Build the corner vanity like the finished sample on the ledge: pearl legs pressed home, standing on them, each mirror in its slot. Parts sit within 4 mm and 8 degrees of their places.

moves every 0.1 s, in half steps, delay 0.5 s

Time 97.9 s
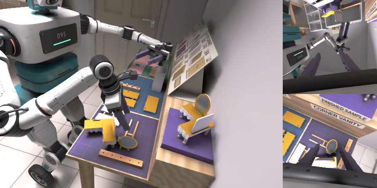C536 R504628366535593510507509401077e421603332 L513592441440501420580500440070e489589533

R498556498497518527500
R498546500499514520500
R498534500500510514500
R498518500499506506500
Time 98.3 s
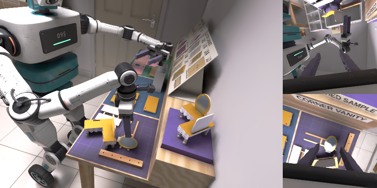C536 R507638366512599504493505400077e431596339 L513592441440501420580500440070e488589533

hold
R500500500
R500500498500500500500
hold
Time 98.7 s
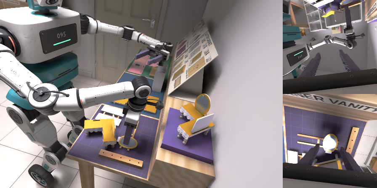C536 R507650366493600503480501402077e439594349 L513592441440500420580500440070e489589533

hold
R500514502
R498530502
R496534501
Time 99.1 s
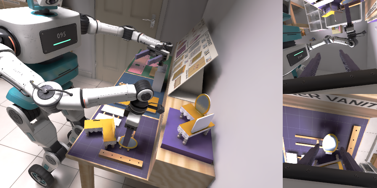C536 R506652366490599502477500403077e440594351 L513592441440500420580500440070e489589533

R498530498
R500526498
R500524500
R500514500
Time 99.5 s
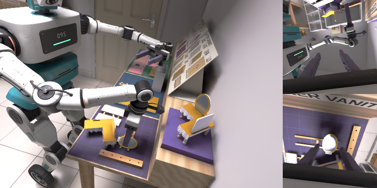C536 R506653366490599502477500403077e440594351 L513592441440500420580500440070e489589533

hold
hold
hold
R500500500
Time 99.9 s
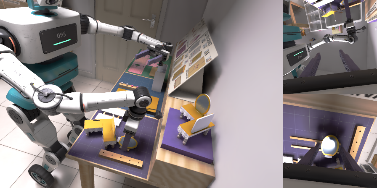C536 R506660365490599502477500403077e439597351 L513592441440500420580500440070e488589533

R500500500500500500460
R500500500500500500460
R500500500500500500460
hold
R500500500500500500460
R500500500500500500490
R500500500500500500490
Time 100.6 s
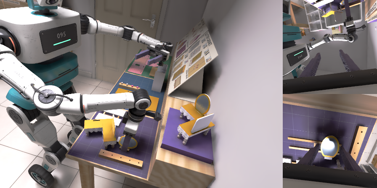C536 R506662365490599502477500403077e439598351 L513592441440500420580500440070e489589533

R500500500500500500490
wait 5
R506474499
R510446499502498498500
R512434502509488491500
R511434507516478486500
R507438507520474483500
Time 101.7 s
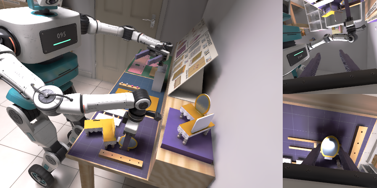C536 R506662366490599502477500403065e439598352 L513592441440500420580500440070e489589533

R505442509522474483500
R503448508522474483500
R501452508522474483500
R497456508522474485500
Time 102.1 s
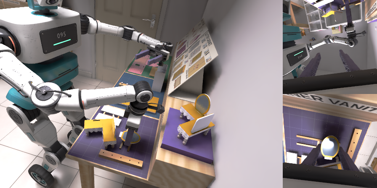C536 R508651366494600506483505402065e439594350 L513592441440500420580500440070e489589533

R495458507522474485500
R493462505520474483500
R489464505520474483500e484514486
R487468506522474485500e487514490
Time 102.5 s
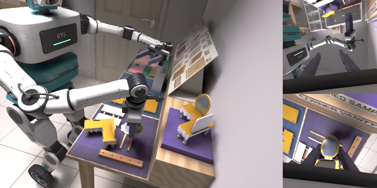C536 R509638368505597522505522403065e435592342 L513592441440500420580500440070e488589533

R487470506522474485500
R484472504522474485500
R482474504522474485500
R480476505522474485500
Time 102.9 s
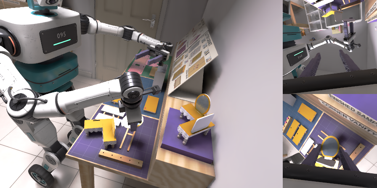C536 R508629369511592539528535410065e431592337 L513592441440500420580500440070e489589533

R480478503522474485500e489502489
R478482503522474485500e488498487
R476482503524474485500e491502491
R474484503524474485500e495498491
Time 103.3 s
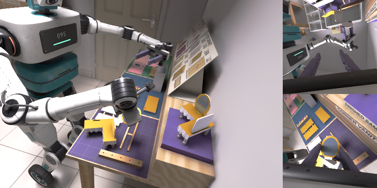C536 R504622370511582556549544425065e427595334 L513592441440500420580500440070e489589533

R474484503522474485500e495498495
R474486503522474485500e498500498
R470490502525474487500e498500498
R470492502525476487500e498500496
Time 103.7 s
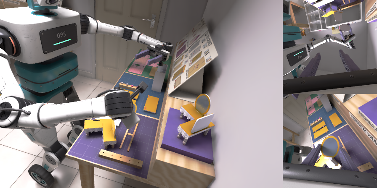C536 R500618371508572569566548442065e425596332 L513592441440500420580500440070e488589533

R468494502522476485500e498502498
R468496502524476485500e500500500
R466498502524476485500e500502502
R466502502524476485500e503506506
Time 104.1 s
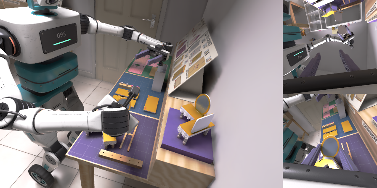C536 R495615372501557582581548466065e423596331 L513592441440500420580500440070e488589533

R462506505524476485500e500500500
R463508507526478483500e495490493
R460512505526480483500e495482489
R461522509526482481500e493494491
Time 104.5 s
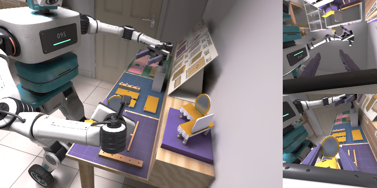C536 R487613372489540591591541494065e423596330 L513592441440500420580500440070e489589533

R462532515526486479500e487510492
R463548527521494477500e468528486
R470560536517504476500e453540482
R482560533510506481500
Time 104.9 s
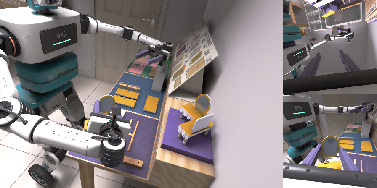C536 R479614373477524594595527517065e422596330 L513592441440500420580500440070e489589533

R493548523503506492500
R498526512
R499510504498500498500
R500502500
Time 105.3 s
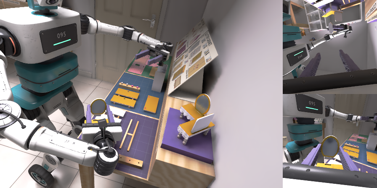C536 R471621376472512595596510527065e418598327 L513592441440500420580500440070e489589533

hold
R500502500
R498512502
R497520506
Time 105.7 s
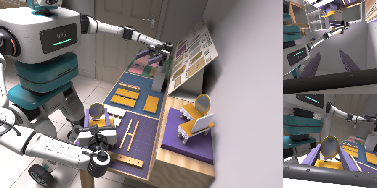C536 R468632382477510597597500524065e413604326 L513592441440500420580500440070e489589533

R497520506
R499516506
R501514504
R500512502
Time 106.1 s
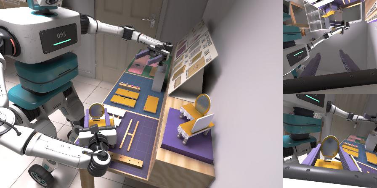C536 R468632382476511597597500524065e413604326 L513592441440500420580500440070e489589533

hold
hold
hold
R500508500
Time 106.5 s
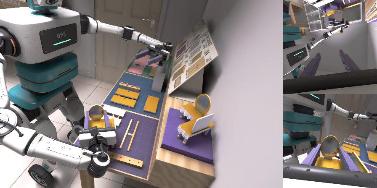C536 R468636383476511597597500524065e413606327 L513592441440500420580500440070e489589533

R500514500
R500512500
hold
hold
R500504500498502500510
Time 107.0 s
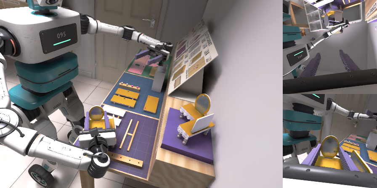C536 R468637384476511597597500524065e413606328 L513592441440500420580500440070e489589533

R500504500498502500508
hold
hold
hold
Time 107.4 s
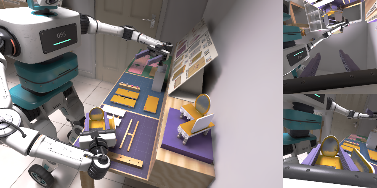C536 R468639383476510597597500524065e414607329 L513592441440500420580500440070e488589533

hold
hold
hold
R505490477
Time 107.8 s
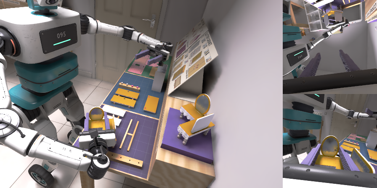C536 R468639384477511597597500523066e413607328 L513592441440500420580500440070e489589533

R510476450
R504462433494508499500
R494452424486518498500
R487446417482524498500
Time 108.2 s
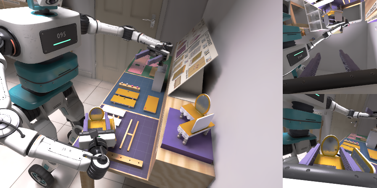C536 R468640384477511597597500523073e413607328 L513592441440500420580500440070e488589533

R485442417480528499500
R486444419480528499500e422446454
R486446423482524500500e433450468
R488456437486520500500e447460479
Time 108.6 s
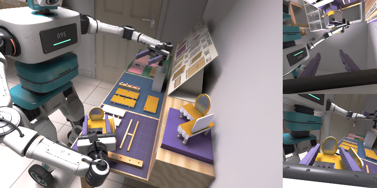C536 R469635374479513597598500521073e413604326 L513592441440500420580500440070e488589533

R490470455490514499500
R495484476494508501500
hold
hold
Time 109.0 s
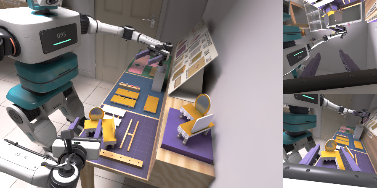C536 R467624358497526596600501503073e396593314 L513592441440500420580500440070e488589533

hold
hold
hold
hold
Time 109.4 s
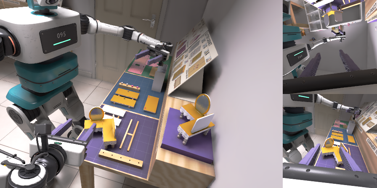C536 R464615346510536593599500489073e387586311 L513592441440500420580500440070e488589533

hold
hold
hold
hold
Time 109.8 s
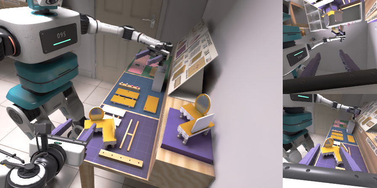C536 R464615346510536593599500489073e387586311 L513592441440500420580500440070e488589533

hold
hold
hold
hold
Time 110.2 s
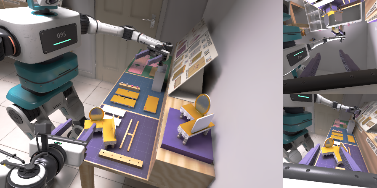C536 R464615346510536593599500489073e387586311 L513592441440500420580500440070e488589533

done
